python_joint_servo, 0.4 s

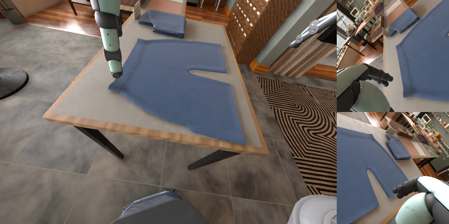R joints 81 147 -30 120 152 -78 41, 421 -374 236, 0 1 -100, 100 0 0, 81, tips 13 -10 103, 18 89 104, 3 90 105. L joints 168 52 -93 109 137 -100 120, 468 -9 237, 0 0 -100, -100 0 0, 81, tips 13 10 103, 18 -89 104, 3 -90 105. Torso joints 51. Base. Head -16 33. Camera 297 -29 327, 49 -23 -84, -25 -96 12
right.servo_j([1.408, 2.571, -0.519, 2.103, 2.654, -1.356, 0.713])
right.gripper.move(0.081)
right.move_thumb(0.013, -0.010, 0.103)
right.move_index(0.018, 0.089, 0.104)
right.move_middle(0.003, 0.090, 0.105)
left.servo_j([2.938, 0.902, -1.629, 1.906, 2.383, -1.748, 2.102])
left.gripper.move(0.081)
left.move_thumb(0.013, 0.010, 0.103)
left.move_index(0.018, -0.089, 0.104)
left.move_middle(0.003, -0.090, 0.105)
torso.move(0.051)
base.move(0.000, 0.000, 0.000)
head.move(-0.284, 0.577)

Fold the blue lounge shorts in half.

right.servo_j([1.399, 2.569, -0.509, 2.104, 2.652, -1.353, 0.719])
left.servo_j([2.933, 0.909, -1.629, 1.911, 2.378, -1.746, 2.100])
base.move(0.004, 0.069, -0.150)
